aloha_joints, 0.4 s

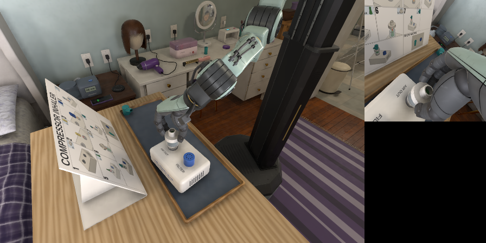R joints -46 40 50 -37 -94 96, 611 378 140, 1 1 -100, 63 -77 0, 42, tips 16 25 148, 31 85 150, 9 86 150, -14 51 67. Torso joints 840. Camera 659 808 574, -14 -74 -66, -98 19 0
[-0.811, 0.704, 0.874, -0.643, -1.643, 1.671, 0.36, 0.016, 0.025, 0.148, 0.031, 0.085, 0.150, 0.009, 0.086, 0.150, -0.014, 0.051, 0.067, 0.840]

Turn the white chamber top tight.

[-0.811, 0.823, 0.649, -0.610, -1.689, 1.909, 0.23, 0.024, 0.042, 0.145, 0.030, 0.077, 0.149, 0.008, 0.077, 0.148, -0.014, 0.051, 0.067, 0.840]
